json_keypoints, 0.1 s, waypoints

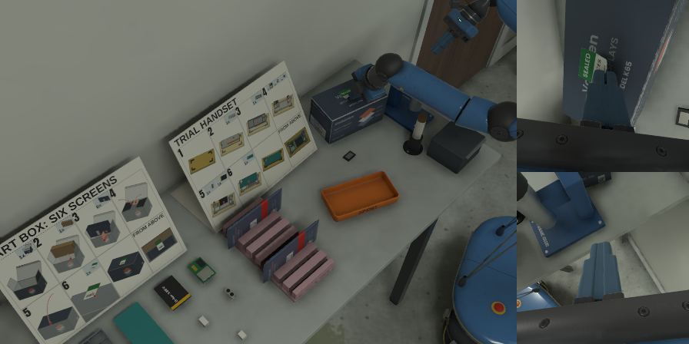R 579 -219 157, 45 52 -72, 76 -65 1, 0. L 739 58 135, 42 -28 -87, -72 48 -50, 0. Base. Camera 429 1315 1390, 27 -55 -79, -89 -45 0
{"right": {"points": [524.7, -281.5, 243.4, 571.4, -212.3, 156.7, 586.6, -225.3, 156.8]}, "left": {"points": [689.0, 91.4, 238.8, 731.8, 62.9, 129.9, 746.4, 53.2, 140.1]}, "base": [0.0, 0.0, 0.000]}

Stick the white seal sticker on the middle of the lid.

{"right": {"points": [525.3, -281.3, 243.2, 570.5, -211.1, 156.4, 587.4, -225.3, 156.5]}, "left": {"points": [688.6, 93.1, 237.7, 732.6, 63.7, 129.5, 746.8, 54.0, 139.8]}, "base": [0.2, 0.3, 0.000]}
